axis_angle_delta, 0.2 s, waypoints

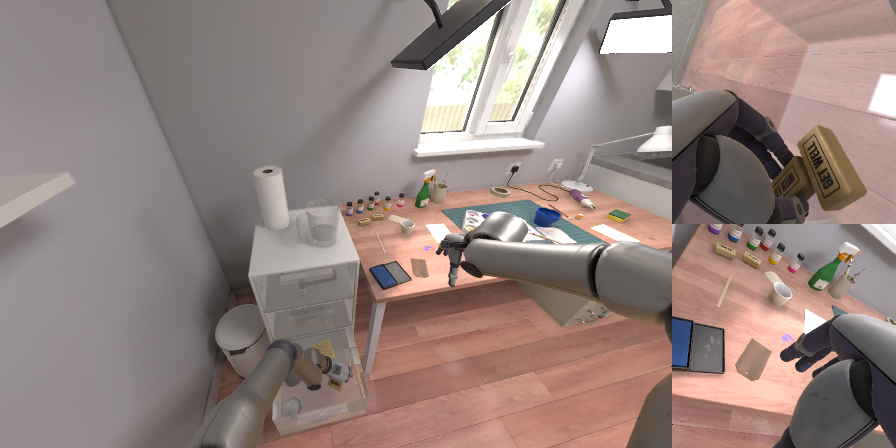R 605 -174 957, 0 0 -100, 99 10 0, 106, tips 16 -12 136, 28 115 137, 6 116 138, -18 116 134. L 484 125 258, 34 6 -94, 1 100 6, 25, tips 17 -30 137, 24 -72 138, 6 -72 138, -13 -67 134. Camera 54 23 1460, 78 22 -59, 27 -96 0

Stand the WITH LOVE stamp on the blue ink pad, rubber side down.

right position: 0.0 0.0 0.0
left position: 0.1 0.6 3.8; rotation: 0.09 0.37 0.92 0.4; gripper: 1.1; thumb: 0.1 -1.5 -0.4; index: -0.1 1.0 -0.3; middle: 0.0 0.6 -0.2; ring: 0.0 0.2 0.0
